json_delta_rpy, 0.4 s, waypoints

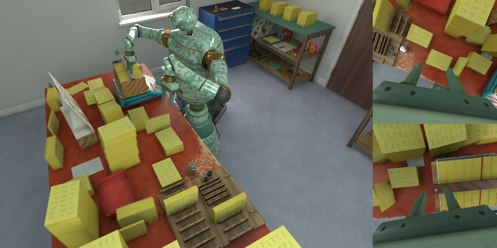R 359 -326 336, 18 -7 -98, -12 -99 5, 42. L 409 242 410, 25 0 -97, 0 -100 0, 58. Base. Camera 908 1112 1156, -43 -60 -68, -79 61 -4

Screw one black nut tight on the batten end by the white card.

{"right": {"position": {"x": 14.4, "y": 54.5, "z": -5.8}, "rotation": {"roll": 2.1, "pitch": -3.6, "yaw": -25.1}}, "left": {"position": {"x": 0.3, "y": 0.0, "z": 0.2}}}
